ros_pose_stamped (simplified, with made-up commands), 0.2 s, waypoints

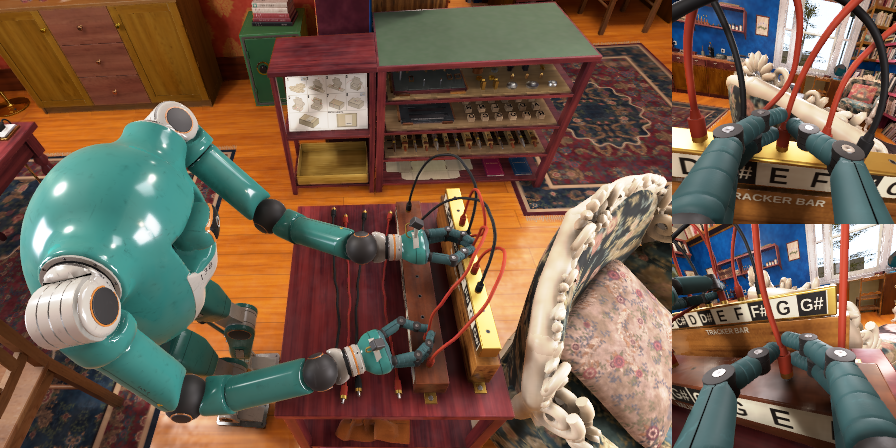R 631 -168 94, 94 33 1, 33 -93 -13, 3, tips 0 -12 146, 12 5 147, -12 13 146. L 734 3 175, 100 0 0, 0 -100 10, 2, tips 0 11 146, 12 -5 147, -12 -12 147. Base. Camera 500 -535 888, -6 65 -76, 100 2 -6
right_pose: {position: {x: 0.6314, y: -0.1684, z: 0.0936}, orientation: {x: -0.700, y: -0.073, z: -0.691, w: 0.167}}
right_gripper: {position: 0.0034}
right_thumb: {thumb_x: 0.0000, thumb_y: -0.0116, thumb_z: 0.1457}
right_index: {index_x: 0.0115, index_y: 0.0052, index_z: 0.1469}
right_middle: {middle_x: -0.0115, middle_y: 0.0127, middle_z: 0.1461}
left_pose: {position: {x: 0.7341, y: 0.0028, z: 0.1750}, orientation: {x: 0.706, y: 0.035, z: 0.706, w: 0.035}}
left_gripper: {position: 0.0023}
left_thumb: {thumb_x: 0.0000, thumb_y: 0.0110, thumb_z: 0.1458}
left_index: {index_x: 0.0115, index_y: -0.0047, index_z: 0.1470}
left_middle: {middle_x: -0.0115, middle_y: -0.0120, middle_z: 0.1465}
base: {forward: 0.0000, left: 0.0000, turn_left: 0.000}

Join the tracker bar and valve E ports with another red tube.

right_pose: {position: {x: 0.6305, y: -0.1682, z: 0.0825}, orientation: {x: -0.705, y: -0.074, z: -0.685, w: 0.167}}
right_gripper: {position: 0.0000}
right_thumb: {thumb_x: 0.0000, thumb_y: 0.0111, thumb_z: 0.1338}
right_index: {index_x: 0.0115, index_y: -0.0121, index_z: 0.1379}
right_middle: {middle_x: -0.0115, middle_y: -0.0031, middle_z: 0.1392}
left_pose: {position: {x: 0.7355, y: 0.0032, z: 0.1736}, orientation: {x: 0.707, y: 0.035, z: 0.706, w: 0.034}}
left_gripper: {position: 0.0000}
left_thumb: {thumb_x: 0.0000, thumb_y: 0.0030, thumb_z: 0.1427}
left_index: {index_x: 0.0115, index_y: 0.0013, index_z: 0.1444}
left_middle: {middle_x: -0.0115, middle_y: -0.0083, middle_z: 0.1452}
